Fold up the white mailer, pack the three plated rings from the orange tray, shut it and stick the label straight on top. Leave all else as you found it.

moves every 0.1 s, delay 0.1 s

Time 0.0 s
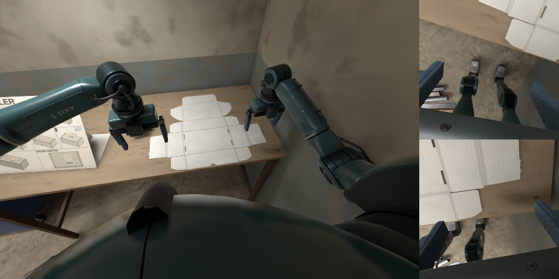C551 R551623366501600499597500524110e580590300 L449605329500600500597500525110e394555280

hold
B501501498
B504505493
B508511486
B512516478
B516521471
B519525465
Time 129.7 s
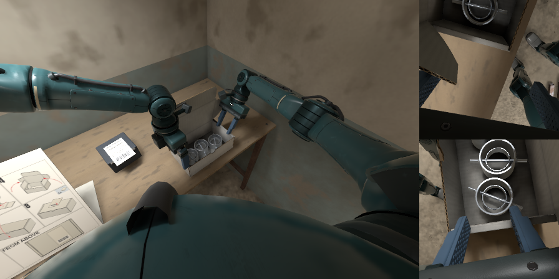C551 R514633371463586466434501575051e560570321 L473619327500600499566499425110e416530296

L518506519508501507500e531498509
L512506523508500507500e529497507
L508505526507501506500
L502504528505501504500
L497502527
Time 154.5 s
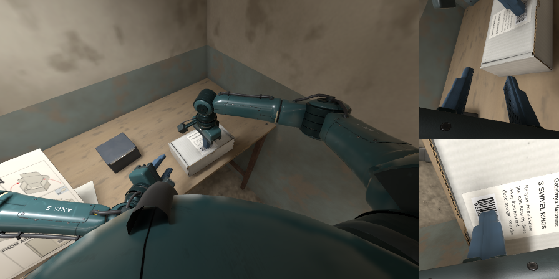C551 R497634350500600500440500580000e565569321 L465617319519542589534582454040e386564268

hold
R501492500
R503480502499501501513
R514470511499504503500
R528469520497507505529
R537474527496509508500
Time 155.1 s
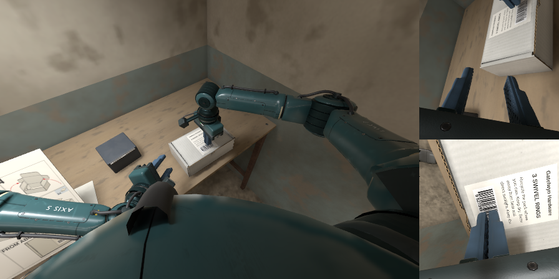C551 R501626353498600499443499582011e571565321 L465617319519542589534582454040e386564268

R540480529495510509530
R542483531495511509500
R542483531496511509528
R542482531496511509500e521488495
R541482530496511508518
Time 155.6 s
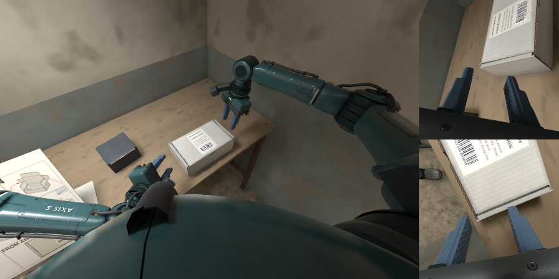C551 R522615368481598493460498591056e585560317 L465617319519542589534582454040e386564268

R534485526496509507500
R526490519497507505500
R514494511
R505498504
R500500501500500500500
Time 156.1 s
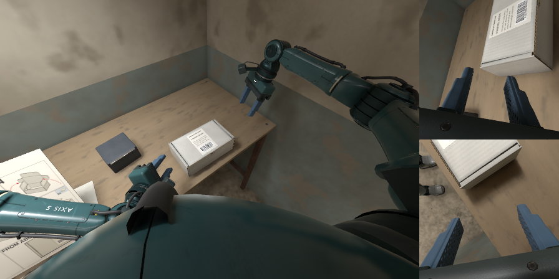C551 R535609377470595491471500596070e588557317 L465617319519542589534582454040e386564268

R500500500
hold
hold
hold
hold
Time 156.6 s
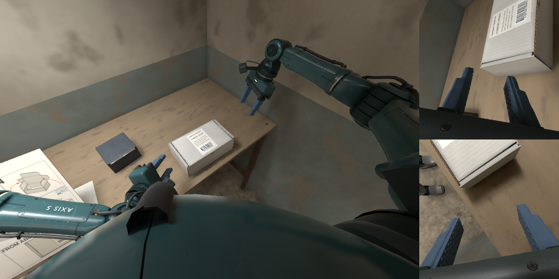C551 R535609378470595491471500596070e588557317 L465617319519542589534582454040e386564268

hold
hold
hold
hold
hold
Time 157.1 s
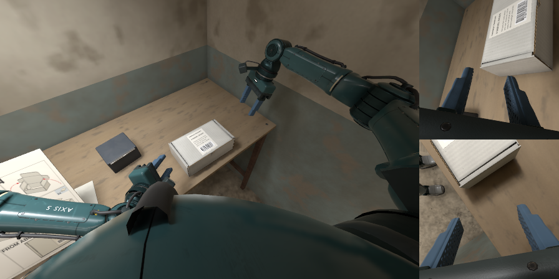C551 R535609378470595491471500596070e588557317 L465617319519542589534582454040e386564268

done
